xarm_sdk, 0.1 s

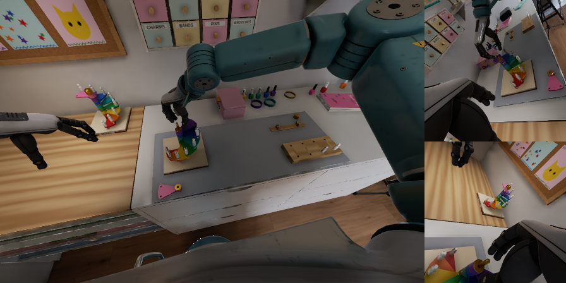R 497 22 202, 1 0 -100, 73 68 0, 32, tips 15 23 124, 23 69 125, 7 70 125. L 416 304 231, 0 0 -100, -58 82 0, 96, tips 15 12 123, 21 -106 124, 4 -106 125. Base. Head -12 52. Camera 131 -15 538, 60 -13 -79, -21 -98 0
right.set_servo_cartesian([497.1, 22.5, 202.1, 179.8, 0.4, 132.8])
right.set_gripper_position(283)
right.move_thumb(14.9, 23.0, 124.3)
right.move_index(23.0, 69.5, 125.3)
right.move_middle(7.1, 70.4, 125.4)
left.set_servo_cartesian([415.8, 303.8, 231.0, -179.9, 0.2, -144.8])
left.set_gripper_position(850)
left.move_thumb(15.2, 12.0, 123.1)
left.move_index(21.2, -105.7, 124.2)
left.move_middle(4.1, -106.2, 125.3)
base.move(0.0, 0.0, 0.0)
head.move(-12.0, 51.9)

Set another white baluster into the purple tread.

right.set_servo_cartesian([487.9, -15.4, 228.1, 180.1, 0.0, 128.8])
right.set_gripper_position(306)
right.move_thumb(14.6, 22.1, 124.0)
right.move_index(24.1, 71.2, 125.9)
right.move_middle(6.1, 71.4, 125.4)
left.set_servo_cartesian([415.7, 303.6, 231.0, -180.0, 0.2, -144.8])
base.move(0.1, 0.1, 0.0)
head.move(-11.9, 51.9)
